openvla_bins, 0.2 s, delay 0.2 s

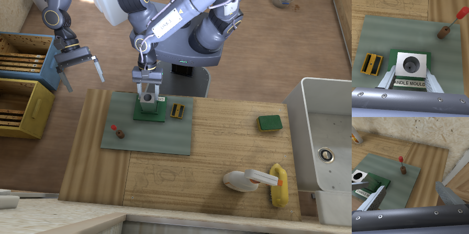R -330 -123 754, 26 89 37, -93 34 -14, 110. L -112 -86 845, -5 78 63, -100 -8 2, 56. Base. Camera 1647, 1 -36 -93

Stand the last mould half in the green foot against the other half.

128 128 128 128 128 128 255 128 128 128 128 128 128 185 128 128 128
